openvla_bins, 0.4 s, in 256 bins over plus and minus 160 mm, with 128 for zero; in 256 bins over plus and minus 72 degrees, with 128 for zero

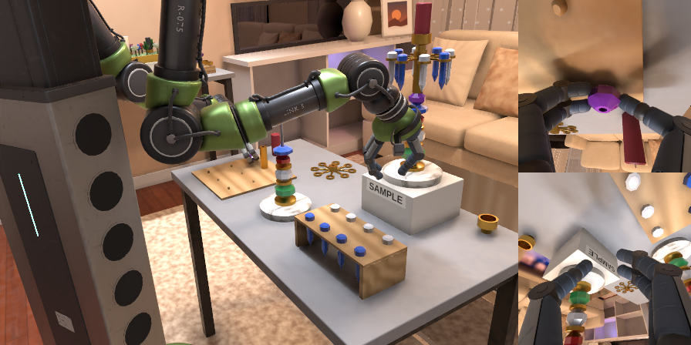R 275 -7 895, 11 73 67, -99 2 13, 31, tips 0 -24 146, 12 24 147, -12 24 147. L -15 -47 1491, 48 80 36, -10 -36 93, 29, tips 0 23 128, 12 -23 130, -12 -23 130. Base. Camera 538, -7 -92 -39

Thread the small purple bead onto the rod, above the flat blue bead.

128 128 128 128 128 128 64 128 128 128 128 128 128 128 128 128 126 103 116 128 129 128 27 128 128 128 128 128 128 128 128 128 128 128 128
